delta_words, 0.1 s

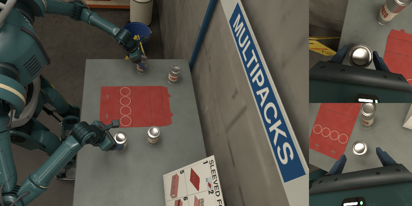R -82 913 371, 41 86 30, 60 -1 -80, 90. L 30 988 846, 49 87 4, 8 0 -100, 74. Base. Camera 1878, 8 86 51, 100 -9 0

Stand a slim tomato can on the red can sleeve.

R right 0 L right 2 down 3 tipaway 0 B500500500
